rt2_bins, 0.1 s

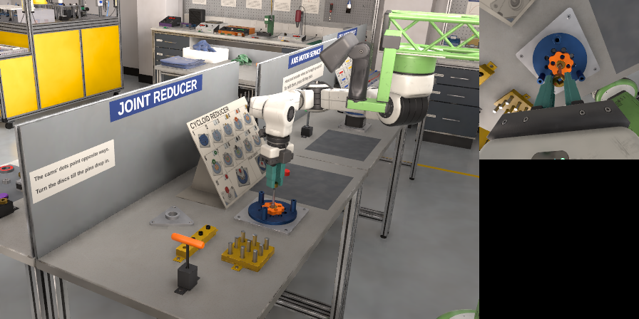R 660 81 967, 0 0 -100, -55 -83 0, 23. Base. Camera 364 1418 1570, 27 -89 -36, -95 -31 4

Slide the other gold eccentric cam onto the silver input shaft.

0 128 128 121 128 128 128 255 128 128 128
